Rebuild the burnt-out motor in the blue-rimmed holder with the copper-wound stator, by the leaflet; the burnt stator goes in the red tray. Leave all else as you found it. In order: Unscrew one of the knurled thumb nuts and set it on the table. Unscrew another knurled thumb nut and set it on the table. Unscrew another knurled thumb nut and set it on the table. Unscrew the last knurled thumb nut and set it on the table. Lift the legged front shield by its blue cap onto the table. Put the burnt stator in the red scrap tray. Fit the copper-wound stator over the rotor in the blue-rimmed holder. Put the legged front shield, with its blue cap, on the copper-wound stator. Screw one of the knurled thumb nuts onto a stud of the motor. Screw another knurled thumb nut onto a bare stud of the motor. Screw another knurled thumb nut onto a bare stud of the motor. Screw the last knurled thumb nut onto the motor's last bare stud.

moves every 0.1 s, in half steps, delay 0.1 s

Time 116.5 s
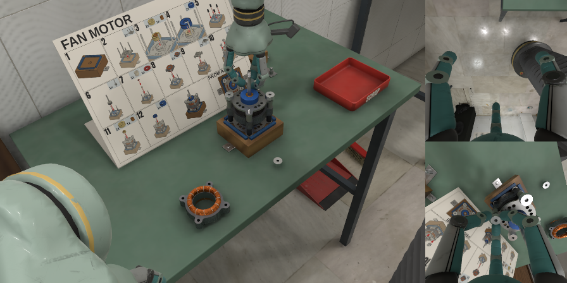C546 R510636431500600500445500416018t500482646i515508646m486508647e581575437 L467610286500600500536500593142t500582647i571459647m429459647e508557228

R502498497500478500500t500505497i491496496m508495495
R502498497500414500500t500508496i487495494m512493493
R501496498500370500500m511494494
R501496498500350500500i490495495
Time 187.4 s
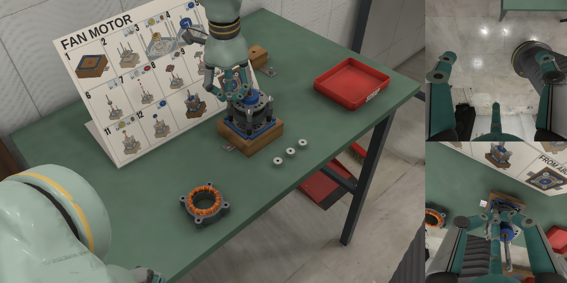C546 R499636421501600500588499548015t500485647i513509646m485507647e569568426 L467610286500600500536500593142t500582647i571459647m429459647e508557228

R503498499500582500500t500498500i502501500m498501500
R503498499500620500500t500498500
R503498499500642500500
R504498498500654500500
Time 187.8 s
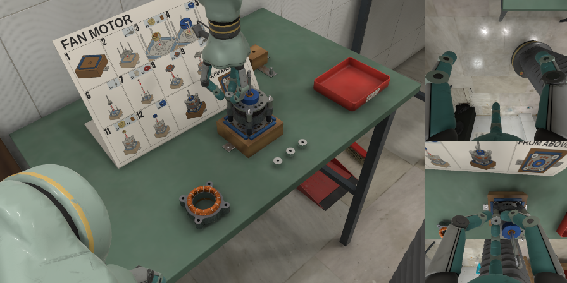C546 R498636421500600500600500506019t500483647i515509646m484508647e569569426 L467610286500600500536500593142t500582647i571459647m429459647e508557228

R506498499500650500500t500505500i497498501m505499500
R506498499500610500500i496497500m505498500
R503498499500556500500t500506500i496497500m506498500
R503498499501478498500t500503498i496498498m504498498
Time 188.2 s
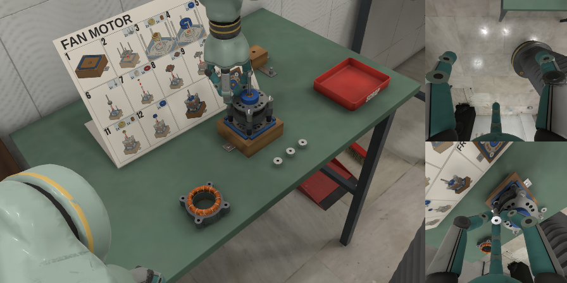C546 R499636421500600500578500438016t500485648i514508647m486508648e569570427 L467610286500600500536500593142t500582647i571459647m429459647e508557228

R503498499500414500500t500507496i492496495m508495495
R504498500500370500500t500510494i487493492m512492492
R504498500500350500500t500511494m513493492
R503496499500342500500t500510495i488492493
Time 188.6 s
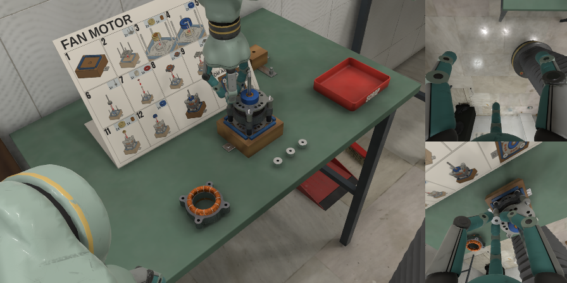C546 R499636421500600500599499486014t500486646i512509646m486506647e569569427 L467610286500600500536500593142t500582647i571459647m429459647e508557228

R504496500500348500500t500508497i491494496m510496495
R504496500499388502500t500502499i497498499m504499499
R504496500499444502500t500499500i501500500m499500500
R504496500500522500500t500498500i502501500m498501500
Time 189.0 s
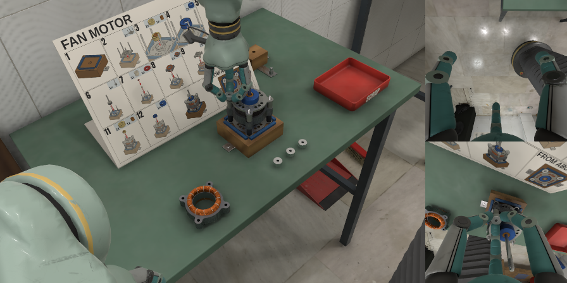C546 R499636421500600500588500548015t500485647i513509647m485507647e569568426 L467610285500600500536500593142t500582647i571459647m429459647e508557228

R503498499500588500500t500498500i502501500
R503498499500630500500m499501500
R503498499500650500500m499501500
R503498499500658500500
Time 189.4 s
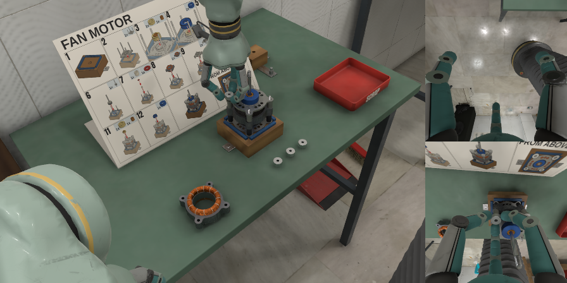C546 R499636421500600500600500496020t500482647i515510647m483508647e569569427 L467610286500600500536500593142t500582647i571459647m429459647e508557228

R503498499500652500500t500505500i496496500m505499500
R503498499500612500500t500506500m506499500
R503496499500556500500t500501500i495496500m506498500
R504498498500478500500t500504498i495498498m504498498
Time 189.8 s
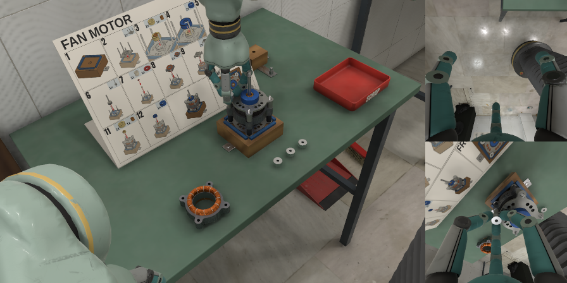C546 R498636421500600500578500437016t500485648i514508648m486508648e569570427 L467610286500600500536500593142t500582647i571459647m429459647e508557228

R504498498500412500500t500508496i490496494m507494495
R503498499500368500500t500512494i486494491m512492492
R503498499500350500500t500511495i489493493m512494493
R503496499500344500500t500511495i489492493m513495493
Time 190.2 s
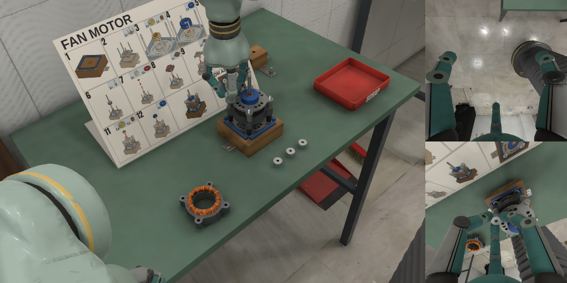C546 R499636422501600500597499476014t500485647i511509646m485505647e569569427 L467610286500600500536500593142t500582647i571459647m429459647e508557228

R504496498500348500500t500508496i492493495m511497495
R504496498500388500500t500503499i497498499m504499499
R504496500499444502500t500499500i501500500m499500500
R504496500500522500500t500498500i501501500m498501500
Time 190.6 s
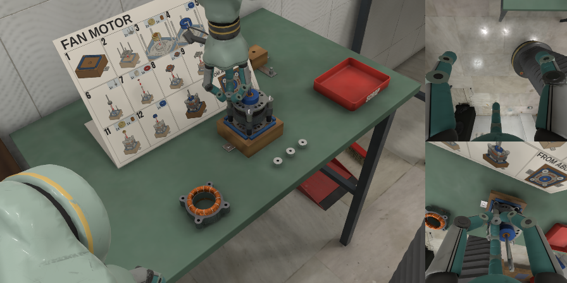C546 R499636421501600500587499550016t500485647i513510647m485506647e569568426 L467610286500600500536500593142t500582647i571459647m429459647e508557228

R504496500500588500500t500497500i502501500m497502500
R503498499500630500500
R503498499502650501500m499501500
R503498499502656501500
